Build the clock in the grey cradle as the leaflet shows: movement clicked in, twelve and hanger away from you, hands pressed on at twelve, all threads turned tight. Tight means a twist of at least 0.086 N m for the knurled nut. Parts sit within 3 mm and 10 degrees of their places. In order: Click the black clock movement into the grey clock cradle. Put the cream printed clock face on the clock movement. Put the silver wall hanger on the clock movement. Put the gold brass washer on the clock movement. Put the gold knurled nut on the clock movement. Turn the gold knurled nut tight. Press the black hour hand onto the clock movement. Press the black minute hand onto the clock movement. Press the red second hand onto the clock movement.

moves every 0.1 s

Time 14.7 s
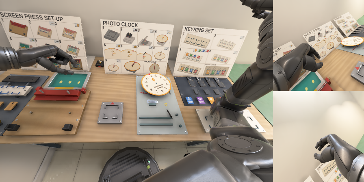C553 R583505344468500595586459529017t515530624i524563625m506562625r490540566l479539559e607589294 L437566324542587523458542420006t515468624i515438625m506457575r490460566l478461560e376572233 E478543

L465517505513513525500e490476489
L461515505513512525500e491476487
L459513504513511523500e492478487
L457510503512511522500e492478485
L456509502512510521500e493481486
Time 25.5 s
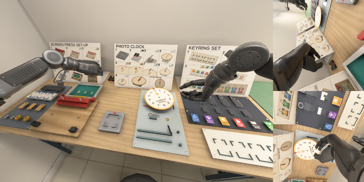C543 R555576328430553547544585470017t515530624i524563625m506562625r490540566l479539559e624536251 L440579374513571569402500518006t515468624i515438625m506457575r490460566l478461560e378551278 E509532

hold
hold
hold
hold
L503501510
L506504523500499500500
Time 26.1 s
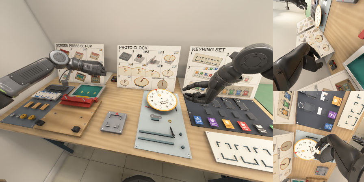C543 R557576327430553548544585470017t515530624i524563625m506562625r490540566l479539559e624536250 L443579377514571569402500519006t515468624i515438625m506457575r490460566l478461560e379552281 E510532

L509508536
L510510541501498500500
L510513538
L508516531e527505524
L506520525
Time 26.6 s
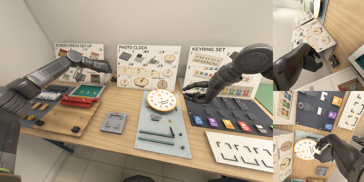C543 R557577327430553548544585470017t515530624i524563625m506562625r490540566l479539559e624536249 L447587394513571569402500517006t515468624i515438625m506457575r490460566l478461560e392554294 E510532

L504522520
L503525517
L503525515
L502522513
L502518510
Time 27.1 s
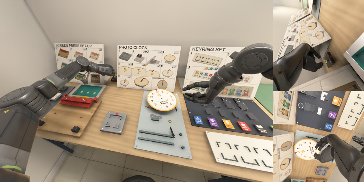C543 R557576327430553548544585470017t515530624i524563625m506562625r490540566l479539559e624536249 L448598403513571569402500517006t515468624i515438625m506457575r490460566l478461560e402560300 E510532

L501511506
L501504502
L500500500
hold
hold
hold
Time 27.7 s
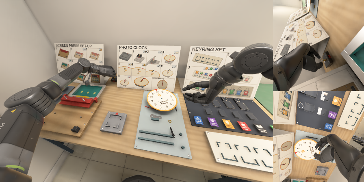C543 R557576327430553548544585470017t515530624i524563625m506562625r490540566l479539559e624536249 L448601404512571570402500517006t515468624i515438625m506457575r490460566l478461560e404562302 E510532

L501505506497500501500
L502511512494500502500
L504513511494500501500
L503510506496500501500
L500507501
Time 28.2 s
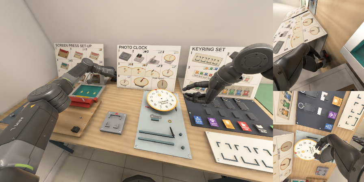C543 R557577327430553548544585470017t515530624i524563625m506562625r490540566l479539559e624536249 L449606408511576564402500518006t515468624i515438625m506457575r490460566l478461560e417562307 E510532

L500505499
L499504498
hold
L500502499
hold
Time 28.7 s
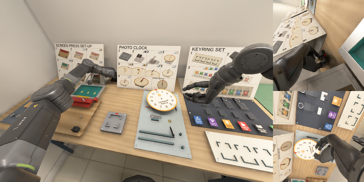C543 R557576327430553548543585470017t515530624i524563625m506562625r490540566l479539559e624536249 L449607408511576565402500517006t515469624i515438625m506457575r490460566l478461560e419563308 E510532

hold
hold
L499501491499500501500
L497500482498500501500t501500501i500499501
L495500472496500501500e457497482
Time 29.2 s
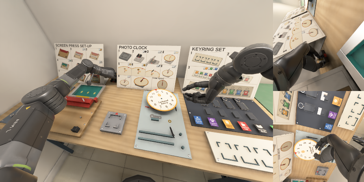C543 R557577327430553548543585470017t515530624i524563625m506562625r490540566l479539559e624536249 L448607405511576564401500517007t515469625i515438626m506457575r490460566l478461560e413563306 E510532

L495500468496500501500t501500500e460495481
L496500466496500501500e464494480
L496501466496500500500e468496480
L497501466495500500500
L498501466495500500500
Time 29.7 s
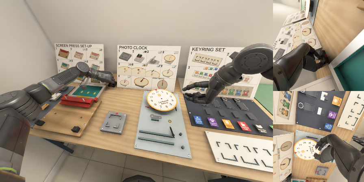C543 R557577327430553548543585470017t515530624i524563625m506562625r490540566l479539559e624536249 L447607390510580559401500517007t515469624i515437626m506457575r490460566l478461560e395560296 E510532

L498501465495500501500i500500499
L498501465496501501500
L501501466496501501500
L505501467496500501500
L510501469e487493487
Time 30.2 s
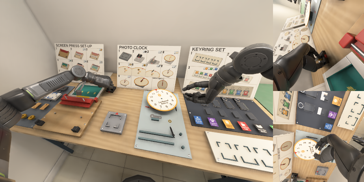C543 R557576327430553548544585470017t515530624i524563625m506562625r490540566l479539559e624536249 L448607374509584554401500517007t514469624i515438625m506457575r490460566l478461560e385559288 E510532

L513501471
L514501476t501499500
L511501482t501494499i500503499m500500499r500500499l501500499
L507498489t501490497i501507498m500500497r500500497l501500497
L503495494t501489497i501508498
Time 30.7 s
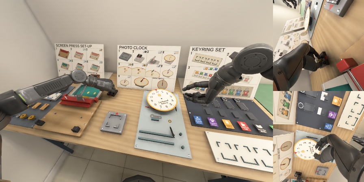C543 R557577327430553548544585470017t515530624i524563625m506562625r490540566l479539559e624536249 L452607366509584554401499517000t515463623i516443624m506457573r490460565l479461558e382557284 E510532

L501494498t501494498m500500497r500500497l501500497
Lt500508502i499494502m500500502r500500502l500500502
Lr500500502l500500502
Li499493502
Lr500500501l500500501
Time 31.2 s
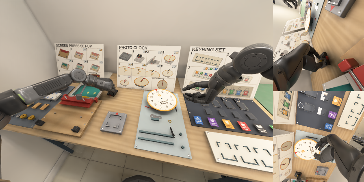C543 R557577327430553548544585470017t515530624i524563625m506562625r490540566l479539559e624536249 L452606366509584553401500517006t515468624i516439625m506456574r490460565l479461559e382556284 E510532

L500499499500501500500t500506500i500494500
L500498500501502500500t500511500i500489500
L500498501501503499500t500516500i500484500
L500498501501504499500t500518500i499482500
L500499501501504500500t500518500i499482500
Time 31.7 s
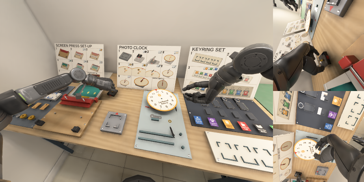C543 R557577327430553548544585470017t515530624i524563625m506562625r490540566l479539559e624536249 L452605366512583554402500521033t515486624i515420625m506456574r490460566l478461559e382557284 E510532

L501498501501503500500t500514500i500486500
L501498501501503500500i500492500
L500498501501503500500t500504500
L500498501501504500500
L500498501501504500500
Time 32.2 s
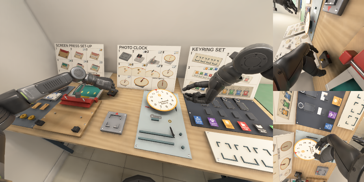C543 R557577327430553548544585470017t515530624i524563625m506562625r490540566l479539559e624536249 L453605367515583554404500527050t515498624i515409625m506456574r490460566l478461559e383558285 E510532

L501498501501503499500
L501498501501503499500
L501498500501503500500
hold
hold
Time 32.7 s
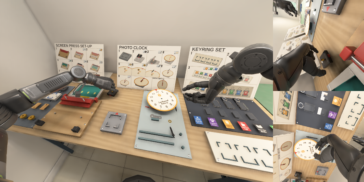C543 R557577327430553548544585470017t515530624i524563625m506562625r490540566l479539559e624536249 L453605368518582555405500531050t515498624i515409625m506456574r490460566l478461559e384558286 E510532

hold
L499505500500501500500
L499511500
L500514500500502500500
L501510499500502500500
L500506499
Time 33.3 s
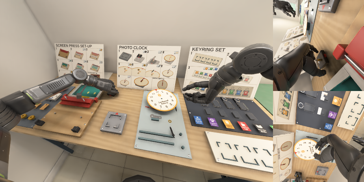C543 R557577327430553548544585470017t515530624i524563625m506562625r490540566l479539559e624536249 L453609368519582554406500533050t515498624i515409625m506456574r490460566l478461559e384561286 E510532

L500503499
hold
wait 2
Lt500497500i500503500
Lt500494500i500505500
Li500505500
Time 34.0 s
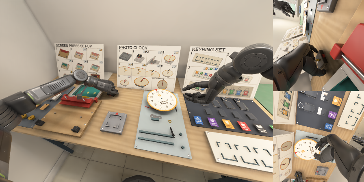C543 R557577327430553548544585470017t515530624i524563625m506562625r490540566l479539559e624536249 L453611368519582554406500533047t515495624i515411625m506456574r490460566l478461559e384561287 E510532

Lt500495500i500505500
Lt500495500i500505500
Li500505500
Lt500496500i500505500
Lt500496500i500505500
